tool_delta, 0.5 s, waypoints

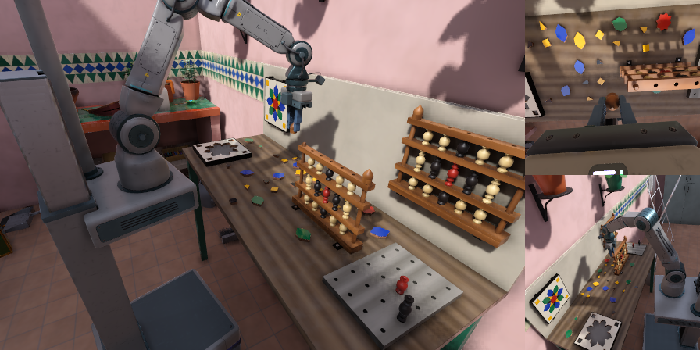R 107 284 867, -1 100 0, 49 0 -87, 24. Base. Camera 564, 0 48 88, 100 -1 0

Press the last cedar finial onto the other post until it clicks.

R508555488500500503476 B500500500
